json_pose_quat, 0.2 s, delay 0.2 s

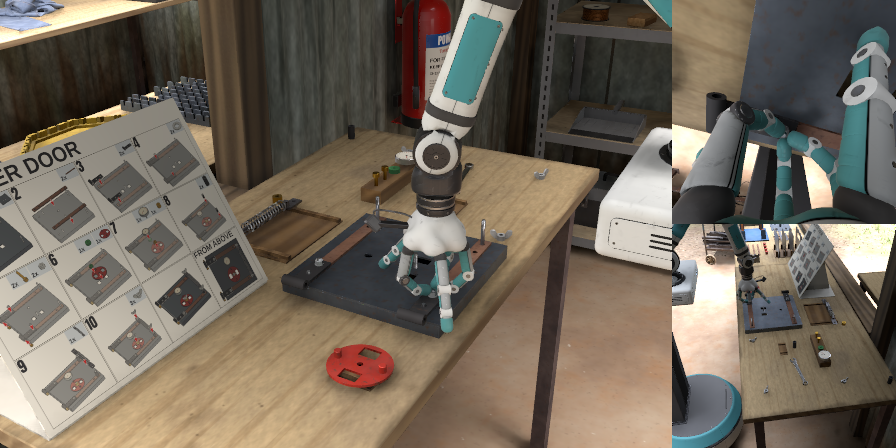R 421 145 42, 0 0 -100, -58 -82 0, 9, tips 0 -12 133, 106 -35 135, 7 10 133, -8 11 133, -102 -33 138. Base. Camera -25 1143 704, 48 -76 -44, -85 -52 -3
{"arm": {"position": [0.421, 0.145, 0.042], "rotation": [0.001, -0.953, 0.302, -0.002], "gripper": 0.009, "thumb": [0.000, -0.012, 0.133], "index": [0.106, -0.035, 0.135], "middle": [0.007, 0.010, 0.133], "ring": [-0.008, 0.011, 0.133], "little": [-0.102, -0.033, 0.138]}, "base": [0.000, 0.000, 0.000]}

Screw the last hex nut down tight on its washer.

{"arm": {"position": [0.421, 0.146, 0.041], "rotation": [-0.001, -0.941, 0.338, -0.001], "gripper": 0.007, "thumb": [0.000, -0.012, 0.132], "index": [0.107, -0.035, 0.135], "middle": [0.007, 0.010, 0.132], "ring": [-0.007, 0.011, 0.133]}}
